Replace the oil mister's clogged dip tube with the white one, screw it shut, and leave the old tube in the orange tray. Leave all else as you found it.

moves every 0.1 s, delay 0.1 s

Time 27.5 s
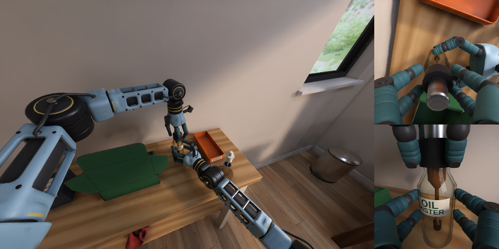C537 R487619358435505576576500565046t518470630i519532631m481532631r481470631e569617255 L486601359500600500552500414040t519528631i519472631m481472631r481528631e427543310

L500500499500581500500
L500500499500578500500
L500500499500558500500
hold
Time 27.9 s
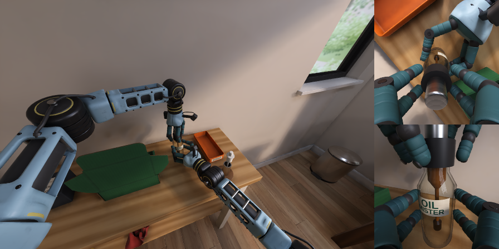C537 R487619358435505576576500565046t518470630i519532631m481532631r481470631e569617255 L486600360500600500469500405040t519528631i519472631m481472631r481528631e427544311

hold
hold
hold
hold
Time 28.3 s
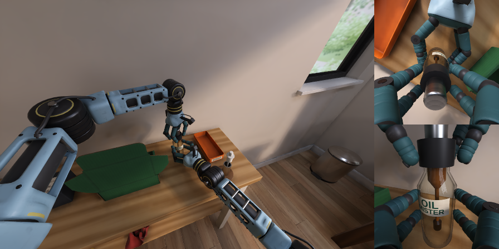C537 R487619358435505576576500565046t518470630i519532631m481532631r481470631e569617255 L486600360501600500442500418040t519528631i519472631m481472631r481528631e427545311

Rt500531490i499453475m499453475r499546477 Lt500495500i500505500m500505500r500495500
hold
Lt500495500i500505500r500495500
Lt500495500i500505500m500505500r500495500
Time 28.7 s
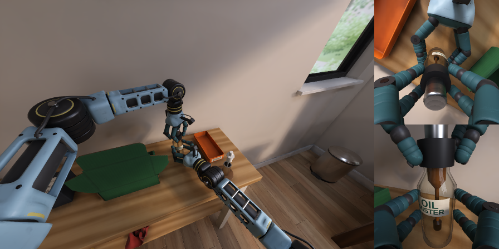C537 R487619358435505576576500565046t518470631i519532631m481532631r481470631e569617255 L486601360501600500442500418032t519524631i519475631m481475631r481524631e427545311

Lt500495500i500500501r500495500
Lt500501500i500499500m500504500r500495500
Lt500501500m500504500r500495500
L501499499500499500500m500505500r500495500
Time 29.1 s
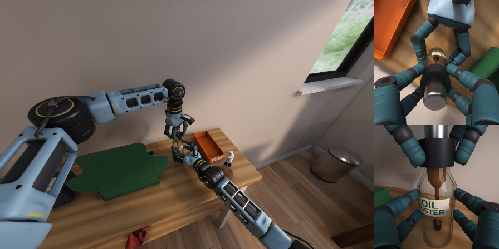C537 R487619358435505576576500565046t518470631i519532631m481532631r481470631e569617255 L486600360501600500442500418030t519522631i519475632m481479631r481519631e427545311

L501499499500490500500m500499500r500495500
L501499498500477500500t500493498i500511497m500509497r500491497
L500499498500459500500t500481492i500529488m500527487r500474486
L500499498500443500500t500472486i500542476m500541475r500461473e503494500
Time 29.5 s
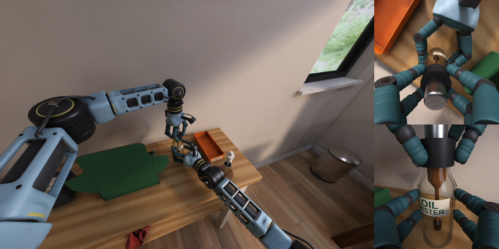C537 R487619358435505576576500565046t518470631i519532631m481532631r481470631e569617255 L486600359500600500454500411026t519520631i519477631m481482631r481516631e427545311

L500499499500432500500t500477489i500536481m500534480r500466478
L500498499500426500500i500536481m500534480r500466478
L500498499500424500500t499475488i500539477m500537476r500463474
L501498499500423500500t499473486i500542473m500540472r500459470
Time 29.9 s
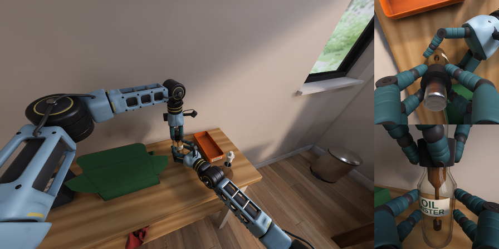C537 R487619358435505576576500565046t518470631i519532631m481532631r481470631e569617255 L486601359500600500522500402022t520518629i519479630m481484630r481514630e427543310

L501498499500423500500
L500498499500423500500e504493499
L500498499500423500500
L500498499500423500500
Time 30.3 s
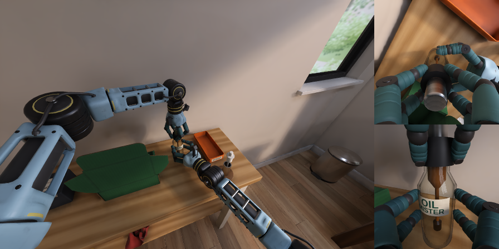C537 R487619359435505576576500565046t518470631i519532631m481532631r481470631e569617255 L486600359500600500586500449022t520518629i519480630m481485630r481514630e427542310

L500498499500423500500
L500498499500423500500
L500498499500424500500e504492499
L499498499500424500500
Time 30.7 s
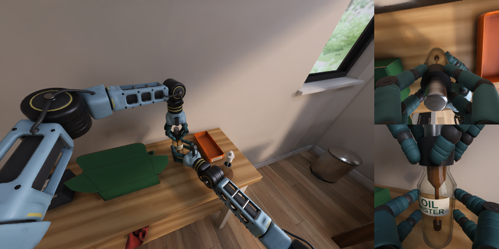C537 R487619359435506576576500565046t518470631i519532631m481532631r481470631e569617255 L486600359501600500596500529022t520518629i519480630m481485630r481514630e428540310

L499498499500423500500
L499498499500423501500
L499498499500423501500
L499498499500423501500e506491498
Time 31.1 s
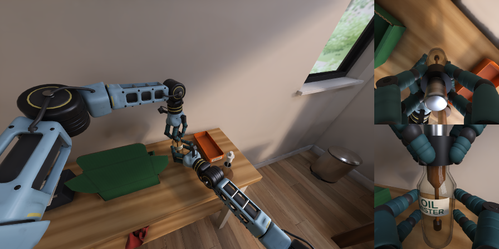C537 R487619358435506576576499565046t518470631i519532631m481532631r481470631e569617255 L487600359501600500545500589022t520518629i519480630m481485630r481514630e429538309

L499499499500423500500
L499499499500423500500
L499499499500423501500
L499498498500423501500
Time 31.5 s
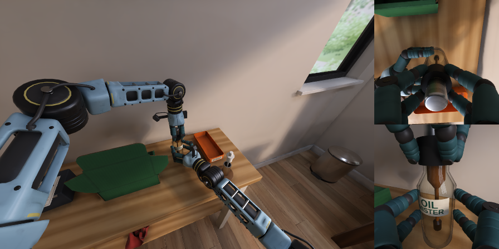C537 R487619358435505576576499565046t518470631i519532631m481532631r481470631e569617255 L487600360501600500465500594022t520518629i519480630m481485630r481514630e429535308

L499498498500423501500e508489497
L499497498500423500500
L500496498500423500500t498473486i501542472m501539472r501459469
L500496498499427500500
